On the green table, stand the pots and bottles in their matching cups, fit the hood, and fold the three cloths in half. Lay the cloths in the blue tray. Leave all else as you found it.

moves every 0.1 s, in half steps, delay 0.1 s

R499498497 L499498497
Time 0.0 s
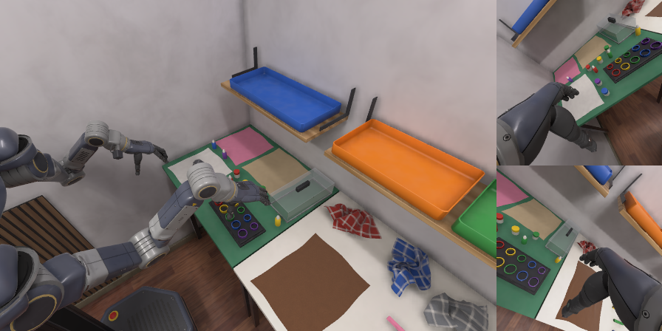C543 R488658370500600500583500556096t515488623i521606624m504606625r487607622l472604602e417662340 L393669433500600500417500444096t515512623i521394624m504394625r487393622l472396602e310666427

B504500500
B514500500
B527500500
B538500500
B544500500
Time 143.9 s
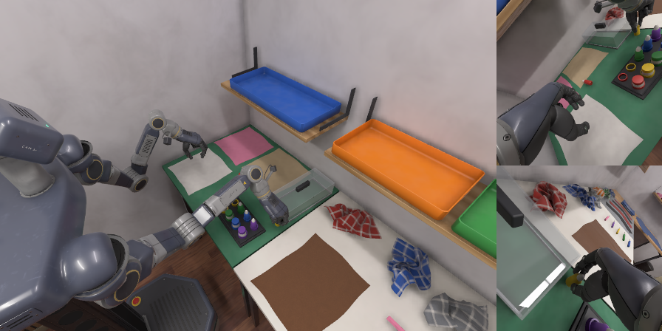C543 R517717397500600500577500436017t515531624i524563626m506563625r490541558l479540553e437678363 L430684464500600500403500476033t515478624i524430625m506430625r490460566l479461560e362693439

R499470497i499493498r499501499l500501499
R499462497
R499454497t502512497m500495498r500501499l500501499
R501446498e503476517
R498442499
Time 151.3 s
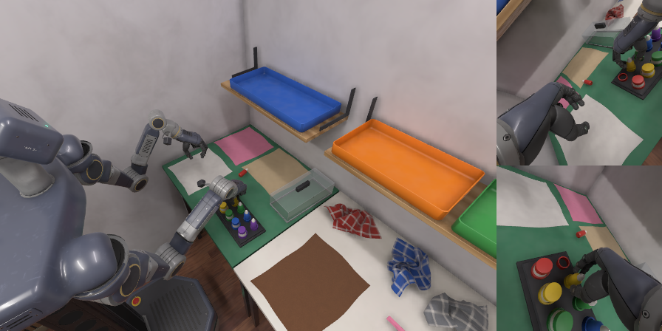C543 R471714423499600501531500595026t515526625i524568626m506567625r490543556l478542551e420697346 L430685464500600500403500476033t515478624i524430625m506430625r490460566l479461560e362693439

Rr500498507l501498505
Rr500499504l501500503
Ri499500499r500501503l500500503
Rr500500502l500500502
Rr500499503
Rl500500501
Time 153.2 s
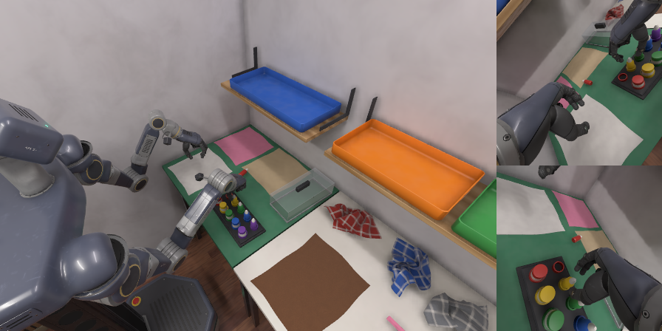C543 R471704423499600501531499595033t515523625i523571625m506571625r490540566l479539560e421694350 L430684464500600500403500476033t515478624i524430625m506430625r490460566l479461560e362693439

R499460497
R499462497
R499468497
R501472498e500484518
R501480498
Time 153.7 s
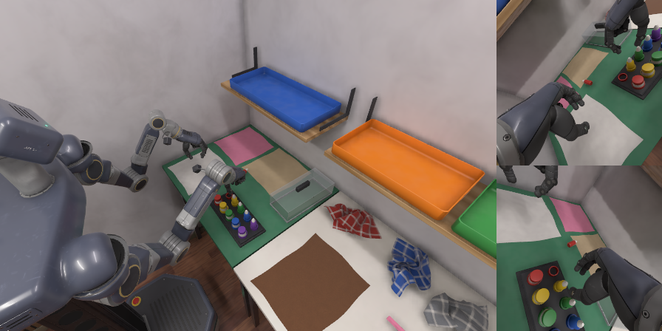C543 R471693423499600501531499595033t515523625i523571625m506571625r490540566l479539560e423690355 L430684464500600500403500476033t515478624i524430625m506430625r490460566l479461560e362693439

R498488499
R499494497
hold
hold
hold
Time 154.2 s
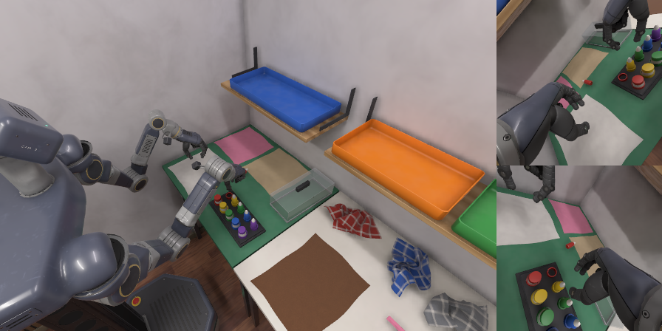C543 R472691423499600501531499595033t515523625i523571625m506571625r490540566l479539560e423688357 L430684464500600500403500476033t515478624i524430625m506430625r490460566l479461560e362693439

R499498497
R504492497503502499500
R510482498505504498500e513498500
R516468499508506497500e524496501
R522456500511508496500e531494500
R530446499513512496500e538492499
R534436495516512495500e545490496
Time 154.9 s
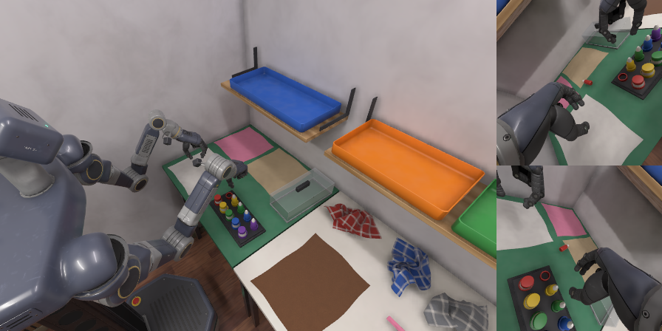C543 R475684424501600506535494593033t515523625i523571625m506571625r490540566l479539560e428688357 L430684464500600500403500476033t515478624i524430625m506430625r490460566l479461560e362693439

R536430491519512494500e554488491
R537424489520514492500e561486486
R537422485520514492500e565484481
R534422481520514492500e571482475
R530428475517512493500e575482466
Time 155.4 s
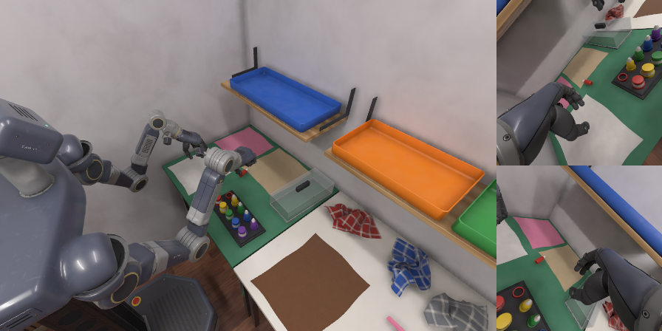C543 R486665423510597522545476586033t515523625i523571625m506571625r490540566l479539560e443684354 L430684464500600500403500476033t515478624i524430625m506430625r490460566l479461560e362693439

R526436471515512492500e575480457
R521446468513512493500e575478448
R515460465510510494500e573476438
R513476462504510496500e569474429
R512492459501510498500e563472424
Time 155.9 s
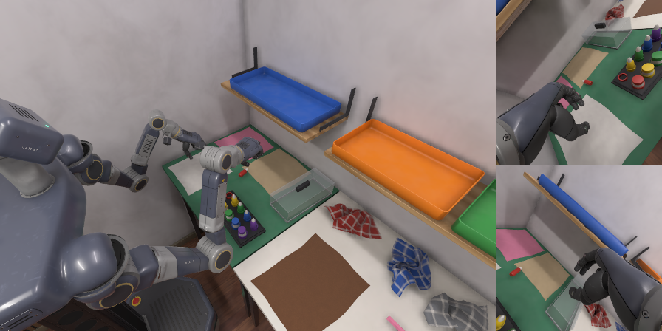C543 R493648416520592533553462576033t515523625i523571625m506571625r490540566l479539560e463679341 L430684464500600500403500476033t515478624i524430625m506430625r490460566l479461560e362693439

R509510455497510501500e557472419
R509528451491510504500e548472412
R508542448489512508500e539472410
R508552444488514510500e530472410
R505560440486514511500e522474412
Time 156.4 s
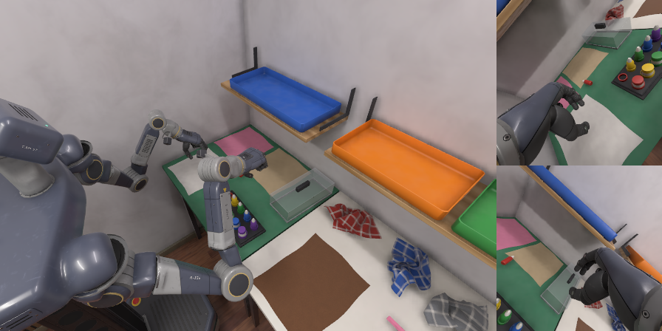C543 R496653403522594526561466571033t515523625i523571625m506571625r490540566l479539560e478671318 L430684463500600500403500476033t515478624i524430625m506430625r490460566l479461560e362693439

R505564437484514514500e515474416
R504566435485514517500e508474421
R502564434486516515500e502478425
R498560436486516515500e498478436
R496554442488514514500e495478448
